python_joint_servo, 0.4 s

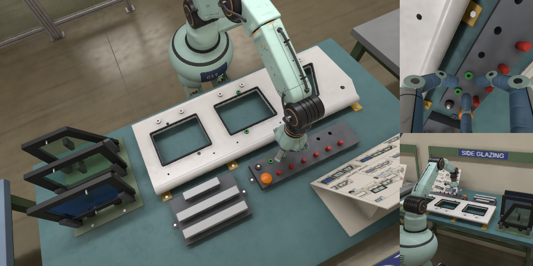R joints 0 38 71 0 61 2, 587 3 63, -1 0 -100, 100 -3 -1, 28, tips 0 -22 132, 19 11 133, -19 11 133. Torso joints 232. Base. Camera 809 -328 866, -46 11 -88, 43 90 -11
arm.servo_j([-0.005, 0.670, 1.245, 0.000, 1.067, 0.031])
arm.gripper.move(0.028)
arm.move_thumb(0.000, -0.022, 0.132)
arm.move_index(0.019, 0.011, 0.133)
arm.move_middle(-0.019, 0.011, 0.133)
torso.move(0.232)
base.move(0.000, 0.000, 0.000)

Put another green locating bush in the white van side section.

arm.servo_j([-0.005, 0.736, 1.248, 0.000, 0.990, 0.031])
arm.gripper.move(0.029)
arm.move_index(0.020, 0.012, 0.133)
arm.move_middle(-0.020, 0.012, 0.133)
